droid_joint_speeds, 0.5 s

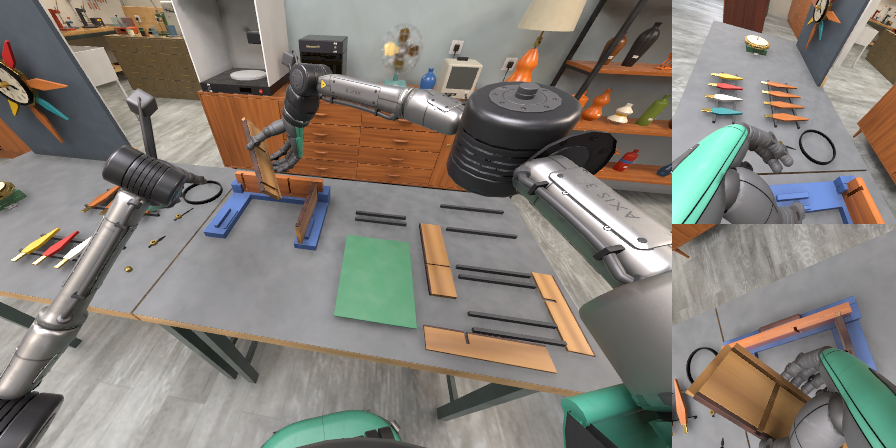R joints 101 9 -98 47 -71 59 -72, 671 66 228, 4 87 -49, 47 -45 -76, 64, tips 14 9 125, 21 88 126, 4 88 125, -13 89 122, -28 86 109. L joints 37 30 -27 118 -2 -98 123, 581 217 219, 74 -28 -61, -24 -96 15, 40, tips 15 -20 124, 24 -74 126, 6 -75 125, -10 -40 66, -22 -38 59. Torso joints 288. Base. Head -10 40. Camera 119 -15 506, 70 -14 -70, -18 -98 1

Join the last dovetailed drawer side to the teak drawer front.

[-0.27, -0.16, 0.02, 0.05, 0.00, -0.50, 0.57, 0.48, 0.000, 0.000, 0.000, 0.000, 0.000, 0.000, 0.000, 0.000, 0.000, 0.000, 0.000, 0.000, 0.000, 0.000, 0.000, 0.02, -0.05, -0.04, -0.12, -0.04, 0.08, 0.02, 0.59, 0.000, 0.000, 0.000, 0.000, 0.000, 0.000, 0.000, 0.000, 0.000, 0.000, 0.000, 0.000, 0.000, 0.000, 0.000, 0.000, 0.000, 0.000, 0.000, 0.00, 0.00]
